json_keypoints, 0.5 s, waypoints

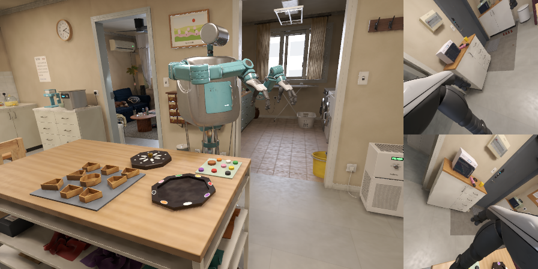R 439 45 1147, 0 0 -100, 100 0 0, 96, tips 15 -12 123, 21 106 124, 4 106 125. L 311 386 1116, 0 0 -100, -100 0 0, 96, tips 15 12 123, 21 -106 124, 4 -106 125. Base. Camera 1301 -771 1337, -85 46 -28, 48 87 -4
{"right": {"points": [438.9, 44.8, 1266.7, 380.9, 44.9, 1146.7, 496.9, 44.8, 1146.7], "thumb": [15.0, -12.0, 123.1], "index": [21.2, 105.6, 124.3], "middle": [4.0, 106.3, 125.3]}, "left": {"points": [311.1, 385.8, 1236.4, 253.0, 385.8, 1116.4, 369.0, 385.7, 1116.3], "thumb": [15.2, 12.0, 123.1], "index": [21.2, -105.6, 124.2], "middle": [4.1, -106.2, 125.3]}, "base": [0.0, 0.0, 0.000]}

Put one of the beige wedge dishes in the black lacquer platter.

{"right": {"points": [449.3, -4.5, 1226.1, 342.8, 13.8, 1148.1, 445.7, 15.9, 1094.5]}, "left": {"points": [311.3, 386.2, 1236.2, 253.2, 386.2, 1116.2, 369.2, 386.0, 1116.1]}, "base": [0.2, 0.2, 0.000]}
